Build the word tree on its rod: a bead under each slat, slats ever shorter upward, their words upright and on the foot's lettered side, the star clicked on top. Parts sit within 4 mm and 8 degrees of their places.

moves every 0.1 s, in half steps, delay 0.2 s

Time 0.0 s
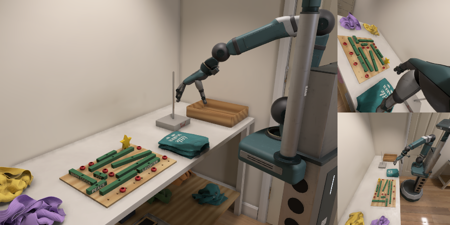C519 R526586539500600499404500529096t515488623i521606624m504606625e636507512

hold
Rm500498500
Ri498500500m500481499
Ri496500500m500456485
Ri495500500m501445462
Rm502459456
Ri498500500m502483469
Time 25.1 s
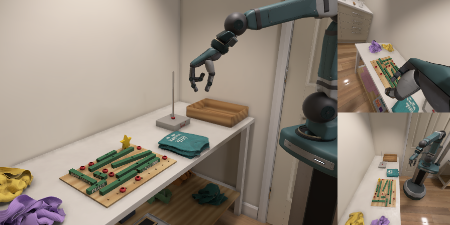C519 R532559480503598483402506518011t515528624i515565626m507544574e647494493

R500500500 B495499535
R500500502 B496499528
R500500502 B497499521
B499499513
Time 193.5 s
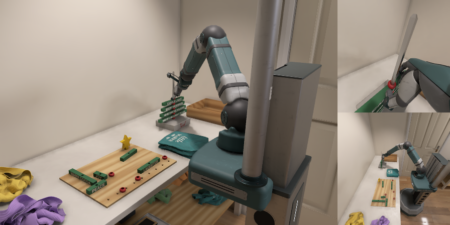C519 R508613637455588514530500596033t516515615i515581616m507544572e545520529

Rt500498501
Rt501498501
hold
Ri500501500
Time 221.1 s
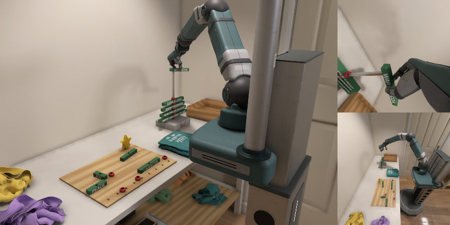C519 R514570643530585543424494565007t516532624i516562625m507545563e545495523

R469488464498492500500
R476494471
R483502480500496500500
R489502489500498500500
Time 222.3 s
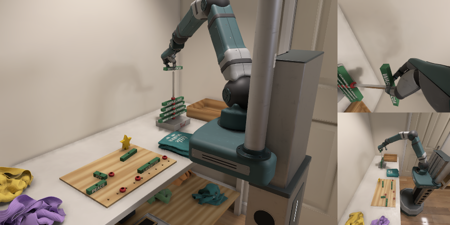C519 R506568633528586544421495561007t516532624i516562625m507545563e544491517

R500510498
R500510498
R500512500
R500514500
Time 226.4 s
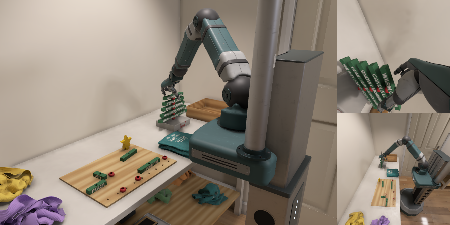C519 R504608630526586544421494560053t515500624i515591626m506544574e538503530

R446506408490500513500t501511484i501490485
R448510404488500513500t501511489i501491493
R448514404488500513500t500503497i500501500
R450518403486502514500t500504498i500499499m500500498
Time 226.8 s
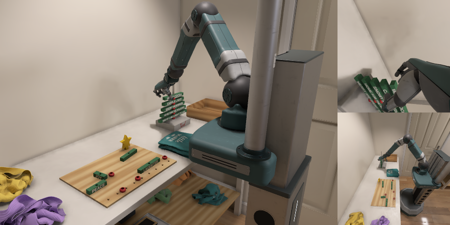C519 R493608613519590539421491560031t516515610i516576608m506544574e535498522

R453520401486502514500t501505499i501496500m500499500
R457524399484504514500t501503499
R461526400484504516500t500500499i500499500m500500501
R463530400484506516500t500502499i500498499m500500499
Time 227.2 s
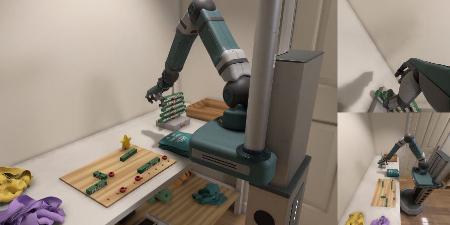C519 R483612593510595530422488562022t517521607i517573608m506543574e531494516

R467532399484506516500t500498500m500501500
R469534399482508518500t500501500i501496499m500500499
R471536401482508518500i500499500m500500501
R471538401482508518500t500504499i500498500m500500499
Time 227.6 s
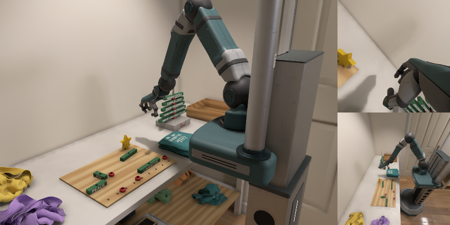C519 R476619572500598519426487566021t517521606i517570607m506544574e527493511

R471540401480506517500t500501500i499502501m500500501
R469540401480506515500
R469538401480506515500
R467538401480504515500i500501500
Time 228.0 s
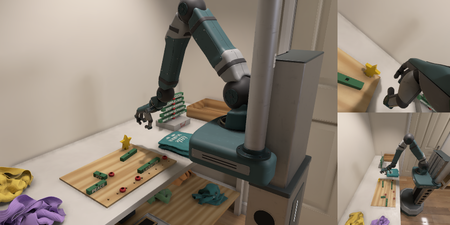C519 R471626554489599508432487572018t517523606i517569607m506544573e521495509

R465536400480504515500
R463536400480502515500
R461534402480502515500
R459534402478500513500
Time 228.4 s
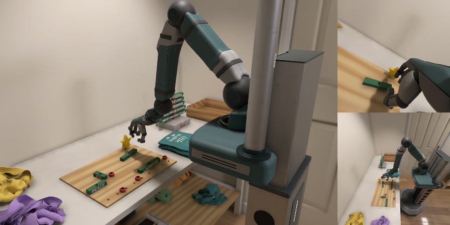C519 R464633533478597494435490576019t517523606i517571608m506544574e512500505

R457532401478498513500
R456530407480498512500
R459526416483498510500
R467520431485498508500
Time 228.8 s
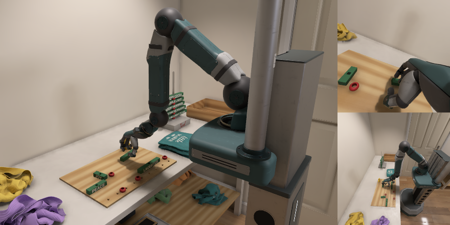C519 R454641511468592479436496577019t517523606i517571608m506544574e499508497

R476516450489498505500
R486508472494498503500
R494504487
hold
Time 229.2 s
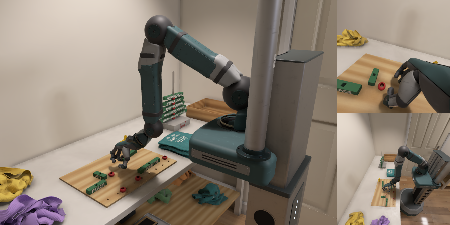C519 R448645498464589470436500577019t517523606i517571608m506544574e493512492

hold
hold
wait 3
R493506493500498500500
R486512486500496500500
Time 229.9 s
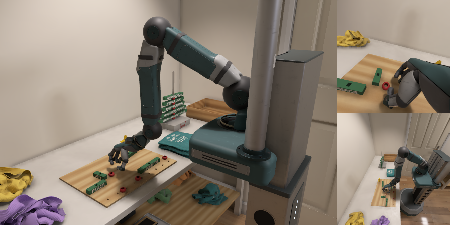C519 R447645497464588470435500576019t517523606i517571608m506544574e493512491

R482516483500496500500
R485516488500496500500
R493518493
R496518497
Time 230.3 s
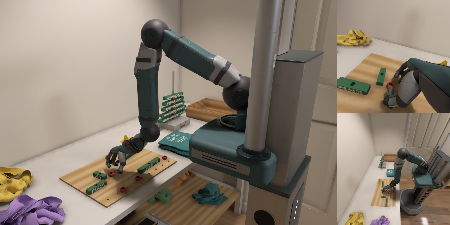C519 R444648494465588468433500574019t517523606i517571608m506544574e491515490

R500520498
R500518500
R500514500
R500508500
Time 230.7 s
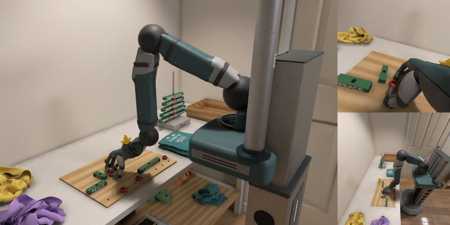C519 R444652494465588468433500574019t517523606i517571608m506544574e489519490

R500504500
hold
hold
Rt501505500i501495500
hold
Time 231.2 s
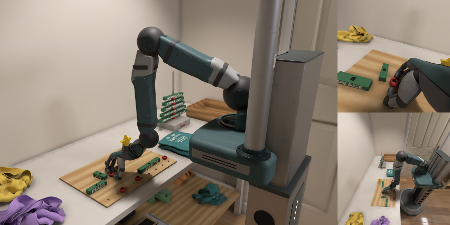C519 R444653494465588468433500574020t517523606i517571608m506544574e488520490

Ri500495500
Ri500495500
Rt500501500i500495500
Rt500502500i501495500
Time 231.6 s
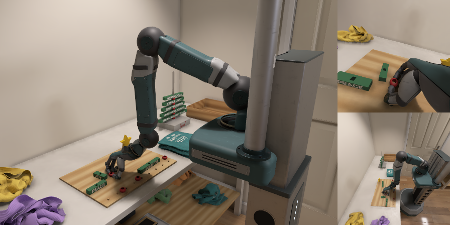C519 R444653494465588468433500574012t518528606i517565608m506544574e488520490

Rt499499500i500499500
Rt500502499i501498498m500500498
Ri500498498m500500497
Rt500504499i500496499m500500497
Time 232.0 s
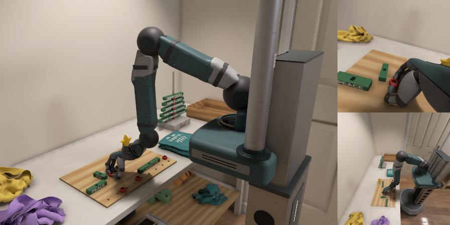C519 R444653494465588468433500574011t517527606i518563608m506544574e488520490

Rt500502499i500497499m500500497
Rt500501500m500500497
Rm500500497
R500492500
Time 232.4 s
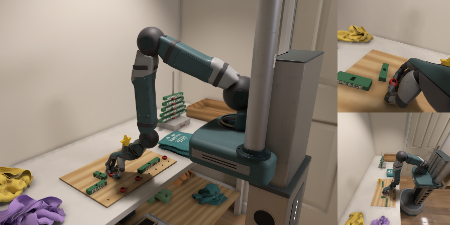C519 R444653494465588468433500574009t518529606i518563608m506544570e488520490

R500480500
R502468502
R503466506500502500500
R510468517498506498500
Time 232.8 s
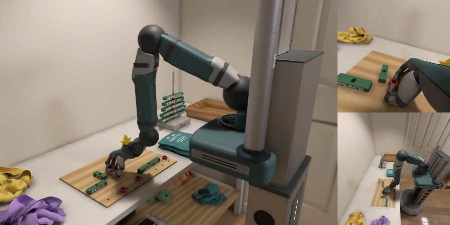C519 R444651494465588468433500574009t518529607i518563608m506544568e489519490

R517468537498510498500
R527462556498516498500
R535456573498520498500
R541452584498524498500
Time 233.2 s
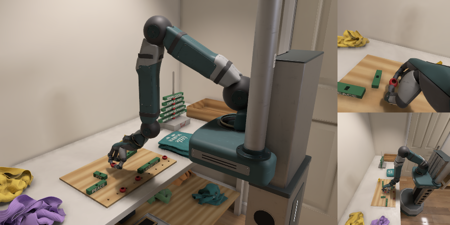C519 R446644499464588470437501578009t518529607i518563608m506544568e494512491

R545448589498526498500
R547448589498526498500
R546448591498526498500t500502499
R546448591500526498500m500500499
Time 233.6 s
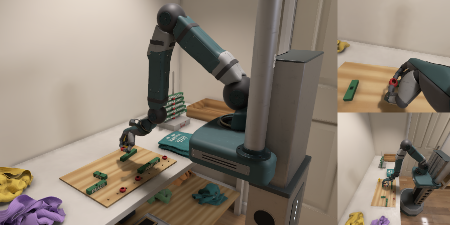C519 R455633516460588475452503587009t518529607i518563608m506544568e505502498

R546446593500524500500t500502498i501496499m500501498
R548446591500524500500
R548446591500524500500m500501498
R548446591500524500500
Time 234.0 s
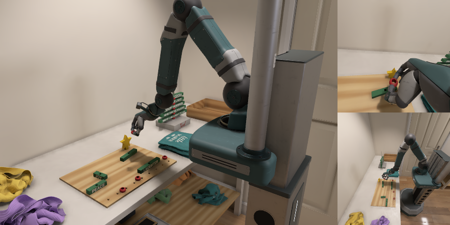C519 R464622535457588481468504595009t518529606i518563608m506544567e518493502

R548446591502524500500
R550446593502524502500
R550446591504522503500
R550446591504522501500
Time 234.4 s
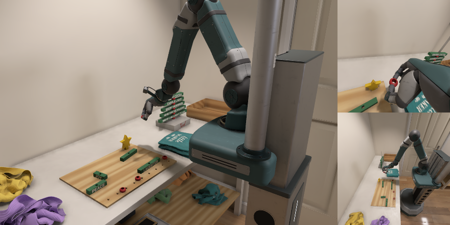C519 R474610555453588490487504599009t518530606i518563608m506545565e533486502

R548446591504520501500
R550446593504520503500
R550448591504520503500
R548448591506518501500
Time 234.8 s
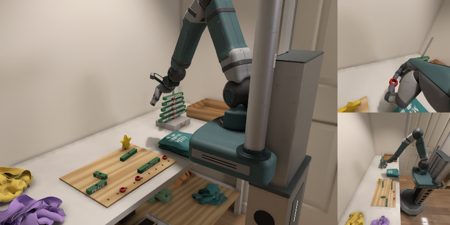C519 R484598574451587499502502600009t518530606i518563608m506545565e541483501

R548448591506516501500
R550450593506516501500t500501500
R548450593504516501500
R548452595504514501500
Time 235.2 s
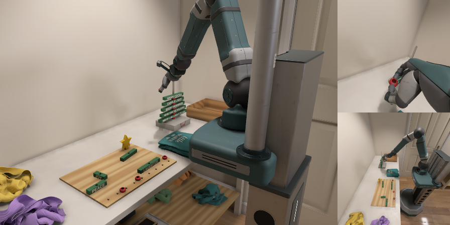C519 R493587593450586508514498599009t518530606i518563608m506545565e545482503

R546454595504514501500
R546458597502512498500i500496498
R543462601500512498500
R541468598498510498500
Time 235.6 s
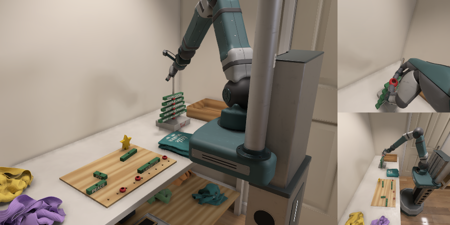C519 R502578613452586515524497597010t518529607i518563608m506545565e548485508

R536474592496508497500
R528480574496506497500
R519488553496504497500m500500499
R512494532t500501499i501497498m500499500
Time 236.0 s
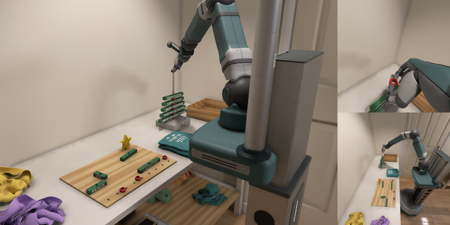C519 R509572632454588515530499595010t518529607i518563608m506545565e548490518

R506498513500502500500t500500499m500499501
Rm500499502
R502498500i500497499m500500502
Rm500500502
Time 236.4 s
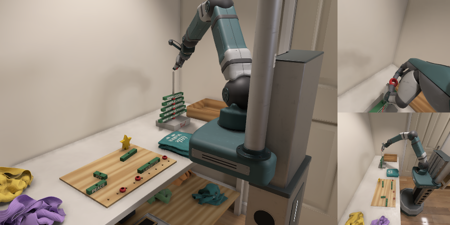C519 R511572636455588515531500595010t518529606i518563608m506544565e548492521

hold
hold
hold
R492504503500498500500
R483506506
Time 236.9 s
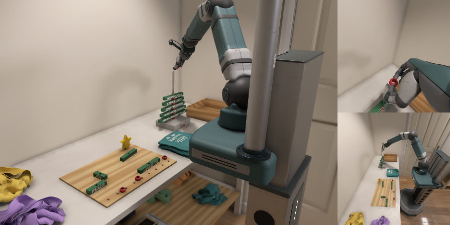C519 R511571636455588515531500595010t518529606i518563608m506544568e548492520

R483506508500498500500
R487506506500498500500
R494508501
R498510500
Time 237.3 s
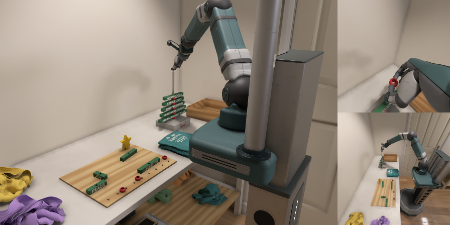C519 R508573637455588514530500595010t518529606i518563608m506544568e547494522

R498512500
R500514500
R500516500
R500518500
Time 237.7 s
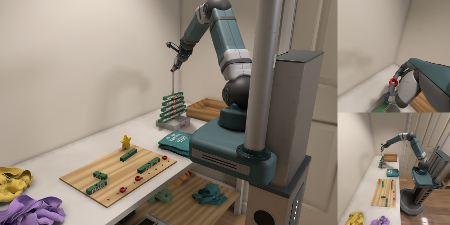C519 R508575637455588514529500596010t518529606i518563608m506544568e547495523

R500524500
R500536500
R500558500
R500578500
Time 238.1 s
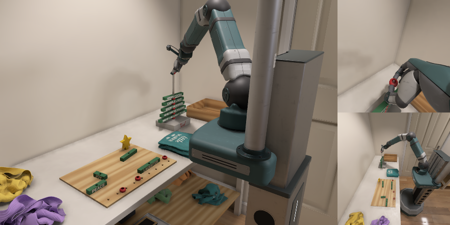C519 R508581637455588514529500596010t518529606i518563608m506544568e546496525

R500588500
R500586500
R500574500
R500560500
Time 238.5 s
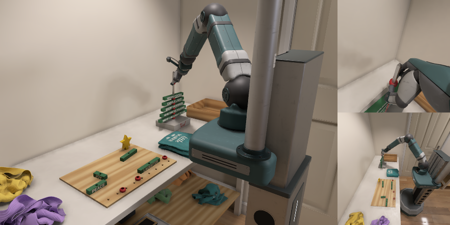C519 R508598637455588514529500596010t518529606i518563608m506544568e545503531

R502544500
R502530500
R502514500
hold
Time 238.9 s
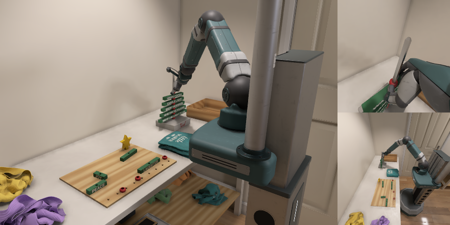C519 R508608637455588514529500596010t518529606i518563608m506544568e544507535

hold
Ri500498499
Ri500499500
Rt500499500i500501500
Rt500496500i500503500
Rt499494500i499505500
Rt498491500i498511499m500500503
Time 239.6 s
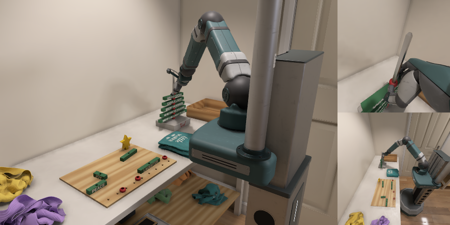C519 R508608637455588514530500596011t518528606i518564608m506544568e544508535

Rt499495500m500500505
Rt499498500i499508499m500500505
Ri500502500
Ri500499500m500500502
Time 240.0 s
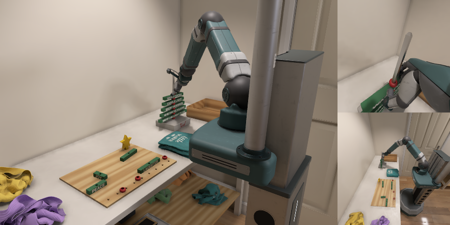C519 R508608637455588514530500596025t517520606i516575607m506544572e544508535

Ri500498501
Rt500501500i500500501
Rt500503500i500498500m500500499
Rt500504500m500500497
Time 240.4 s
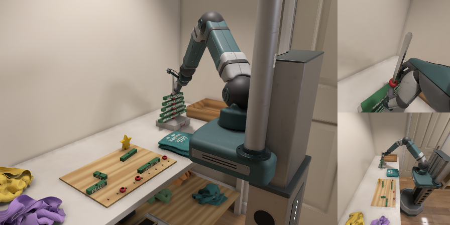C519 R508608637455588514530500596024t516520606i516574607m506544574e544508535

R498492500t500501503i500500504m500500498
R498482500t499492511i499508510m500500501
R500476500t499486512i499513512
R500476500t498486509m500500502
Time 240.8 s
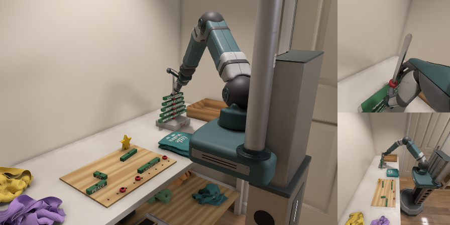C519 R508606637455588514529500596024t516521611i516576613m506544572e544507534

R500484500t498491504i500506503
Rt498496502i500502501
hold
Rt501500500
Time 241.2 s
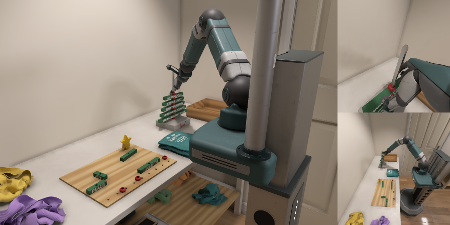C519 R508603637455588514530500596043t514507620i515587620m506544574e544505533

hold
Rt502498501i500503502
Rt501492503i500508504
Rt502486504i500511504
Rt501485502i500513501
Rt501490500i500509499
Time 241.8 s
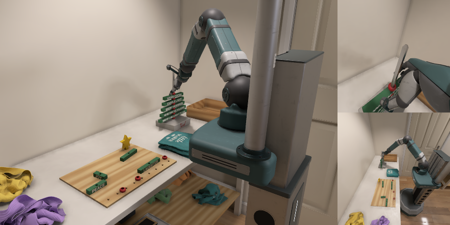C519 R508603637455588514529500596052t516502622i515594624m506544574e544505533

Rt498495499
hold
hold
Rt500499500
hold
